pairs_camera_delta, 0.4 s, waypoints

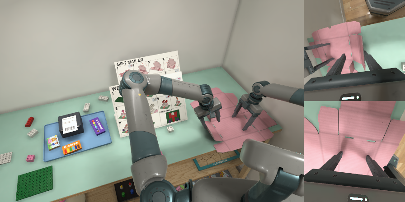R 524 125 1253, -17 75 64, 31 66 -68, 96. L 326 120 1149, 34 59 73, -89 45 4, 72. Base. Camera 987, -1 -72 -70

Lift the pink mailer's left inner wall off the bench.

R: position x=-2 y=+9 z=+6 rotation rx=-0.3 ry=-0.4 rz=+0.4 | L: position x=+3 y=-8 z=-60 rotation rx=-1.5 ry=-2.0 rz=+2.8 | base forward=+0 left=+0 turn_left=+0.0
